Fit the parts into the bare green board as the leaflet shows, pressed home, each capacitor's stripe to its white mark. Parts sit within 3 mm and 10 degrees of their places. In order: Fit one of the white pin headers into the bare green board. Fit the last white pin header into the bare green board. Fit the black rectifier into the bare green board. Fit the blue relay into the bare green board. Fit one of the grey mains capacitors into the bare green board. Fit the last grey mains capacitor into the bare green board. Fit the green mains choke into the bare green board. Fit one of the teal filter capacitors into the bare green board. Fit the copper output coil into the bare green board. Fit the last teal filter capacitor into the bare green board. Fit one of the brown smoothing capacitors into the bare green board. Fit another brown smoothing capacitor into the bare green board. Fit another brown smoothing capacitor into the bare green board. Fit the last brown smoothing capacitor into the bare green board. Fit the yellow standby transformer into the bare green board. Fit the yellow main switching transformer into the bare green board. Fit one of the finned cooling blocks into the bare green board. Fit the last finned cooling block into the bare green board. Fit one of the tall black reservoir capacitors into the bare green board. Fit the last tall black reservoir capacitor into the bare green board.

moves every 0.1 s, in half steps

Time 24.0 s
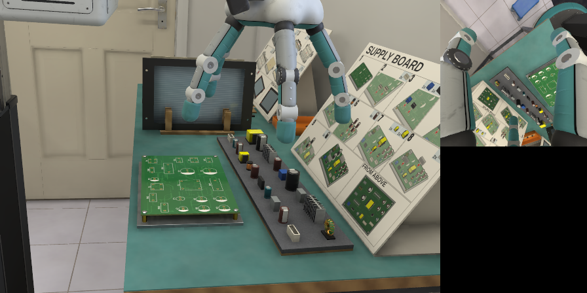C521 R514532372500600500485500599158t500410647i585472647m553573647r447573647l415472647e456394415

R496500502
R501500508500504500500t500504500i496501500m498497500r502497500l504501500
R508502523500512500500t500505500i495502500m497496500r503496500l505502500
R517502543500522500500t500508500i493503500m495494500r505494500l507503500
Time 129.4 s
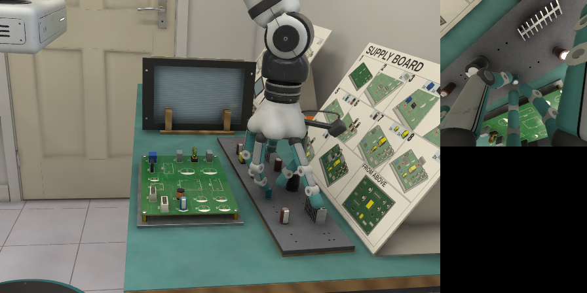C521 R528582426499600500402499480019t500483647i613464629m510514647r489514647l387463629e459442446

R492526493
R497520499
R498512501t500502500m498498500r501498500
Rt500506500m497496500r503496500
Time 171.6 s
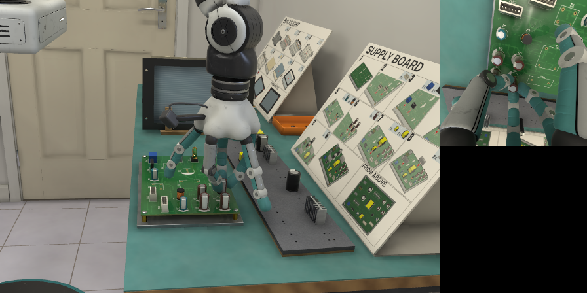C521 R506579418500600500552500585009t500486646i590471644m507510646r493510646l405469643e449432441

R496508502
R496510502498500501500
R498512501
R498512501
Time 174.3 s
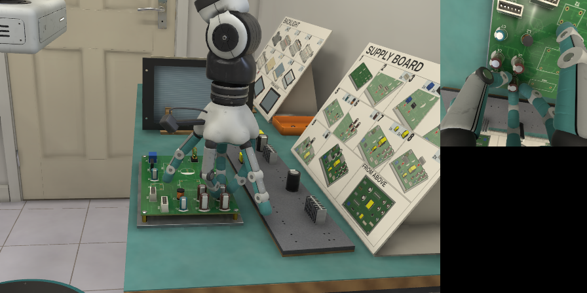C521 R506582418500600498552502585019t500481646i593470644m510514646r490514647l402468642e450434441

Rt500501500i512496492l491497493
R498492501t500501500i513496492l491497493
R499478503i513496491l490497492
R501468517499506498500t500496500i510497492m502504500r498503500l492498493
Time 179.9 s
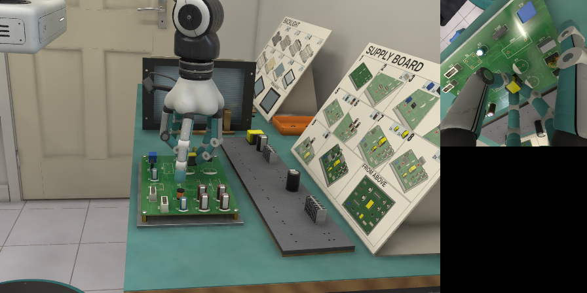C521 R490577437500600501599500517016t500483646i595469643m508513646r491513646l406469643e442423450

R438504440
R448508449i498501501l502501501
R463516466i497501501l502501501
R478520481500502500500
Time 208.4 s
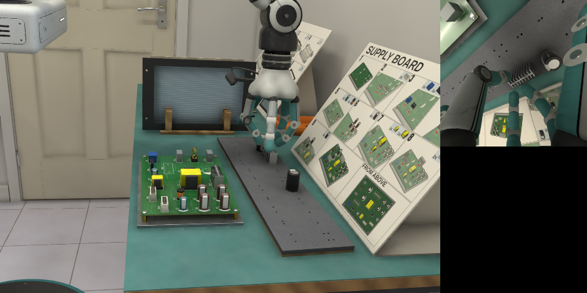C521 R531577468501600491598501519025t500479646i612464630m512517647r488517646l388464629e459437470

hold
R497500499
hold
R498502501
R502510505
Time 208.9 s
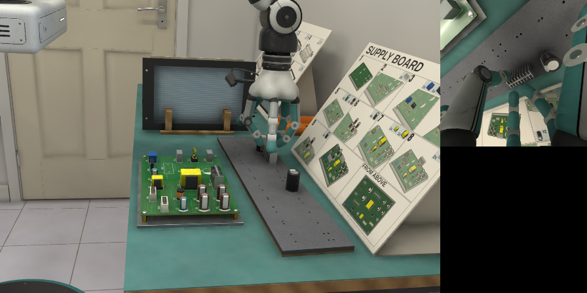C521 R531577468502600491598500520025t500479646i612464630m512517647r488517646l388464629e459438471

R508518512
R505524511500498500500
R502522504
R497518499
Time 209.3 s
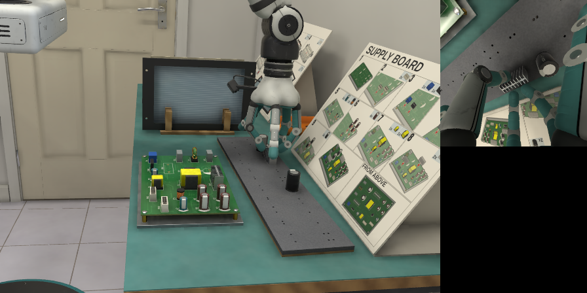C521 R533582471501600491598501521025t500479646i612464630m512517647r488517646l388464629e462441472

R497512499
R497506499
hold
Rt500501500i501499499m499498500r500499500
Rt500505500m497496500r502496500
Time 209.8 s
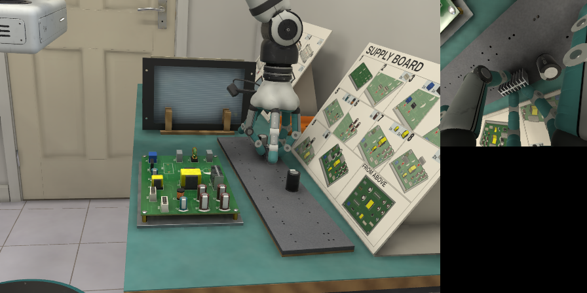C521 R533583471502600491598500521025t500479646i612464630m512517647r488517646l388464629e462442472

Rm497495500
Rt500505500i501500499m497495500r503496500
Rt500505500m497495500r503496500
Rt500499500m500499499r503496500
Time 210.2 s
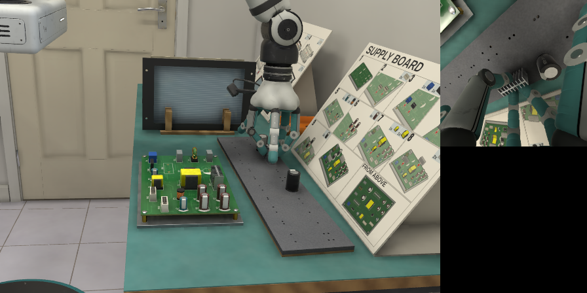C521 R533583471502600491598500521016t500484647i612463630m509513648r490514647l388464629e462442472

Rt500505497m497495497r502497498l500500501
Rt500513491i498501501m493490492r506491493l503501503
Rt500521487i496501504m489485489r509487490l506502505
Rt500521486i493502506m489484488r509486489l506502505
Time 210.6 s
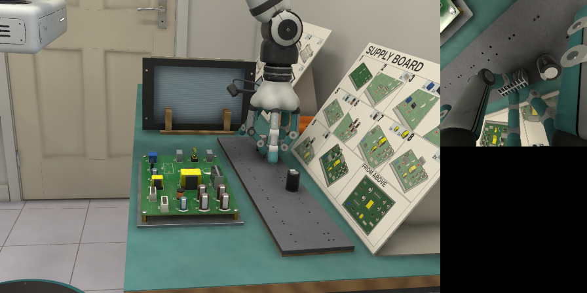C521 R533583471501600491598500521013t500485646i608465634m507512646r492512646l390464632e462442472

R497498499t500520487i494502505m491484489l506502505
R497484497i494502504r508486490l506502505
R494468496i496501503l506502505
R480454489i497501502l506502504
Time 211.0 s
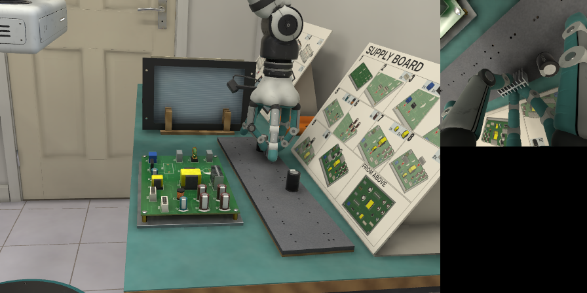C521 R533580470502600491598500521012t500485646i601467639m507512646r492512645l397467637e461440472

R461448481502502499500i496501503l506502504
R436456470i497501502l507502504
R417470461503502501500r507486491l507502504
R405484455501502502500i501500500m492484490
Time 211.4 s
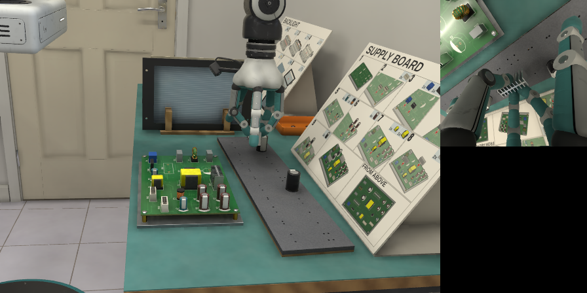C521 R520571465502600492598500520012t500485646i597468642m507512646r492512645l405469642e451428468

R402494454501504502500l505501502
R402500454501504502500
R402500454503504501500i500500499m493483489l503501501
R402502454503504501500i498501501l502501501
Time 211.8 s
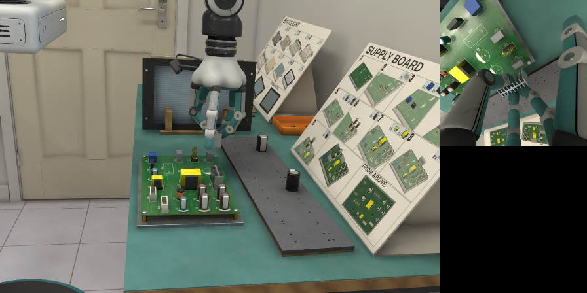C521 R502570456501600493598500518012t500485646i599468640m507512646r492512645l410470644e442420463

R405508455i496501502
R419520462501502502500i494502503
R436528470
R459534481i495502502
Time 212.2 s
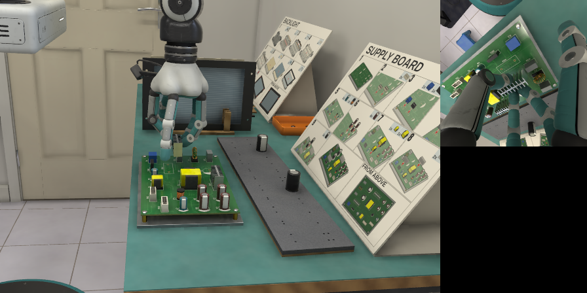C521 R483574447501600494599500516012t500485646i593470643m507511646r492512645l411471645e438418458

R478532490i496501502r506485490
R492522497
hold
hold
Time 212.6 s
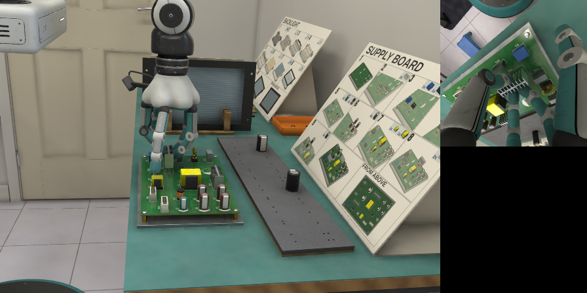C521 R480578446500600494599501516012t500485646i589471645m507511646r492511645l411471645e441420457

hold
R499504498499502503500
R500508500m494483490r506485491
R500512500
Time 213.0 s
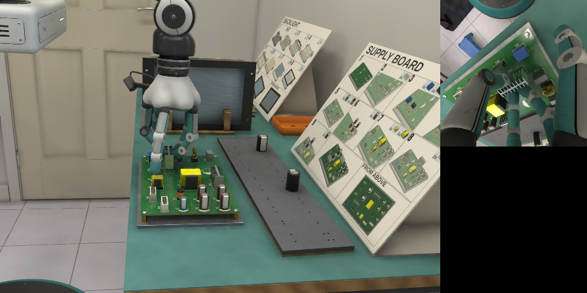C521 R480579446499600494599502515012t500485646i589471645m507511646r492511645l411471645e442421457

R497510499
R497510499
R497510499
hold
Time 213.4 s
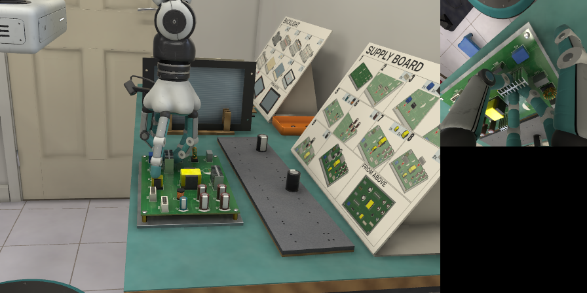C521 R481581446499600494599502515012t500485646i589471645m508511646r492511645l411471645e443422457

hold
hold
R497514499t500523484m493480487r507482488
R497524499t500526481m491477484r509480486
R497526499t500527481
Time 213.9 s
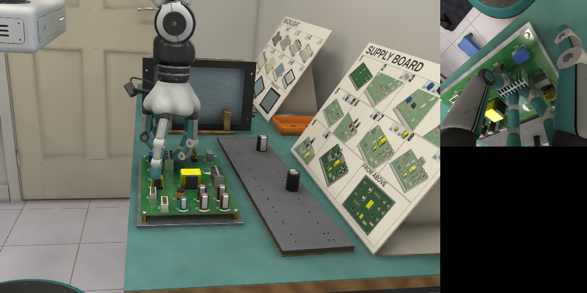C521 R481581446499600494599502515011t500485645i589471645m507511645r492511644l411471645e444423456

R497528499m486480484r513482485
R497520499r513482486
R497512499
R497504499
